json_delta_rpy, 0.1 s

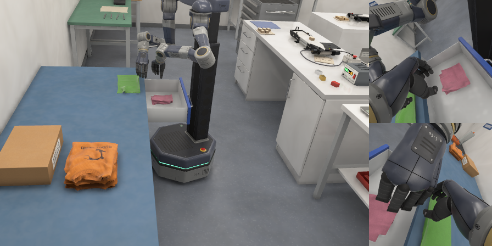R 354 55 871, 1 4 -100, 42 91 4, 37, tips 15 21 124, 21 73 125, 4 73 125, -13 74 122, -27 76 109. L 260 86 870, -1 -3 -100, 23 97 -3, 37, tips 14 -21 124, 21 -73 125, 4 -73 125, -13 -73 122, -27 -76 109. Base. Camera 1090 1897 1727, -43 -74 -52, -89 46 7

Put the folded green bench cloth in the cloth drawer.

{"right": {"position": {"x": 18.5, "y": -7.6, "z": 1.3}, "grip": 0.40}, "left": {"position": {"x": 17.5, "y": -8.4, "z": 1.6}, "rotation": {"roll": 0.1, "pitch": -0.1, "yaw": 0.2}, "grip": 0.40, "little": {"little_x": 0.2, "little_y": -1.2, "little_z": 0.0}}}
